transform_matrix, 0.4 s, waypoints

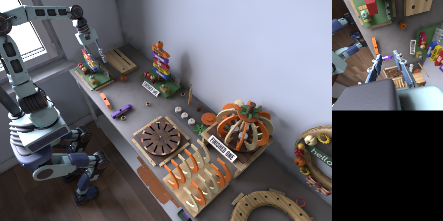R 438 75 236, 7 -35 -93, 100 6 5, 41. Base. Camera 95 -972 1053, 39 49 -78, 77 -63 -1
matrix: -0.035 0.997 0.071 0.438 0.934 0.058 -0.353 0.075 -0.356 0.054 -0.933 0.236; gripper: 0.041
base: 0.000 0.000 0.000

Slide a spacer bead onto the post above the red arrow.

matrix: -0.167 0.986 -0.015 0.423 0.904 0.147 -0.400 -0.059 -0.392 -0.081 -0.916 0.148
